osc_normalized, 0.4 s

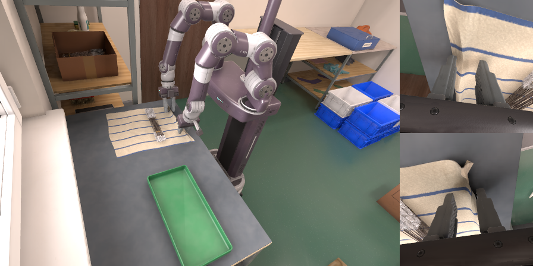R 317 -118 22, 2 35 -94, -100 7 1, 30. L 313 51 21, -2 -34 -94, 100 -6 1, 30. Base. Camera 731 767 778, -43 -60 -67, -87 46 15

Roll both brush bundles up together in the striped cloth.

[0.007, 0.004, -0.046, 0.000, 0.000, 0.000, 0.36, -0.019, 0.002, -0.039, 0.000, 0.000, 0.000, 0.37, 0.000, 0.000, 0.000]
